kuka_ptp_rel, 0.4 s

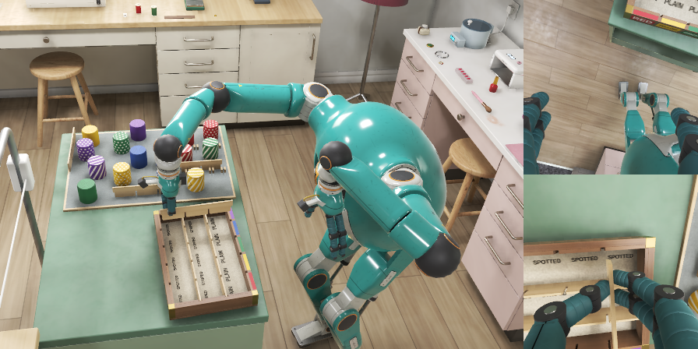R joints 122 42 -81 66 -82 96 -29, 612 -101 118, -1 -9 -100, -19 -98 9, 0, tips 0 -7 144, 12 7 146, -12 8 146. L joints 116 94 -47 130 -53 107 -18, 330 251 247, -1 0 -100, 0 -100 0, 126, tips 0 75 145, 12 -74 147, -12 -74 147. Torso joints 380. Base. Camera 953 1077 1242, -37 -69 -63, -90 43 6

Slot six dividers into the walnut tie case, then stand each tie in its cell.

R: PTP_REL {A1 -1.40, A2 -1.42, A3 -0.49, A4 -0.90, A5 -0.92, A6 -1.58, A7 0.12}
L: PTP_REL {A1 -0.11, A2 0.15, A3 -0.01, A4 0.00, A5 -0.04, A6 -0.06, A7 -0.19}
